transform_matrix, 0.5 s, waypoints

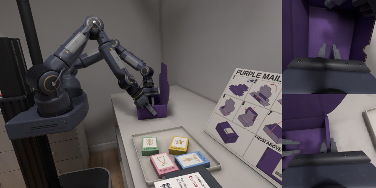R 543 -146 35, 58 -8 -81, -14 -99 0, 9. L 552 -20 17, -4 -33 -94, -99 12 0, 20. Base. Camera 355 -976 387, 14 95 -28, 98 -17 -8
right matrix: 0.805 -0.137 0.578 0.543 -0.110 -0.991 -0.082 -0.146 0.584 0.002 -0.812 0.035; gripper: 0.009
left matrix: -0.117 -0.992 -0.037 0.552 -0.937 0.122 -0.326 -0.020 0.328 -0.004 -0.945 0.017; gripper: 0.020
base: 0.000 0.000 0.000

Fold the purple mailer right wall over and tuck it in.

right matrix: 0.799 -0.145 0.583 0.545 -0.115 -0.989 -0.088 -0.145 0.589 0.003 -0.808 0.033
left matrix: -0.121 -0.992 -0.038 0.551 -0.938 0.126 -0.323 -0.020 0.325 -0.003 -0.946 0.025
